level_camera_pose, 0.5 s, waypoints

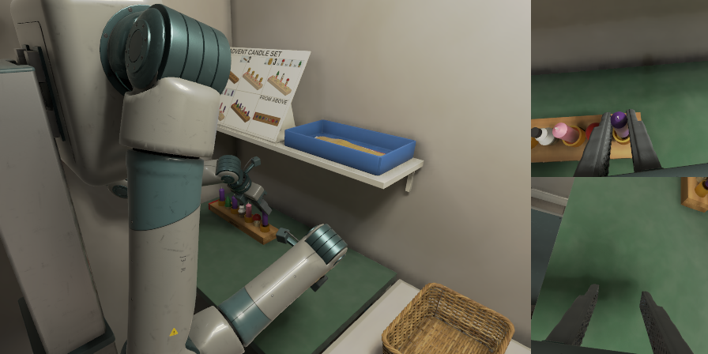R 65 609 649, -18 87 47, 72 -21 66, 59. L -5 588 1031, 42 79 45, 73 0 -68, 21. Base. Camera 705, 0 41 91, 100 0 0
R516652412482587547572479566059 L499647508542579545573500432021 B500500500

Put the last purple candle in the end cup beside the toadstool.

L499650508542579545573500432015
